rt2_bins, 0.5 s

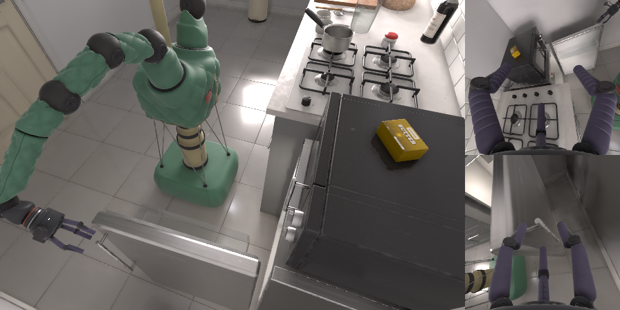R 73 -797 818, 82 7 -56, 14 -99 8, 57. L 468 70 1375, 21 -89 -41, -97 -23 0, 102. Camera 612 -913 1613, -22 58 -79, 94 34 -1

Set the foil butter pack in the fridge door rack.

0 166 152 222 93 123 129 71 128 128 128 128 128 128 0
